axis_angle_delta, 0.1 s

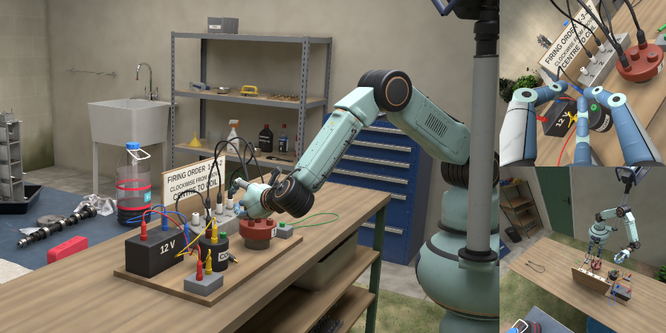R 519 345 1049, 84 -45 -32, -43 -16 -89, 20, tips 0 -34 147, 9 5 147, -8 5 147. Base. Camera -187 1554 1491, 48 -85 -24, -87 -50 3

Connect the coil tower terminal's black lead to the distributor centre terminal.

position: -0.1 -0.4 -0.4; rotation: 0.92 -0.08 -0.37 12.8; gripper: 2.0; thumb: 0.0 0.0 0.0; index: 0.0 0.0 0.0; middle: 0.0 0.0 0.0
base: 0.0 0.0 0.0
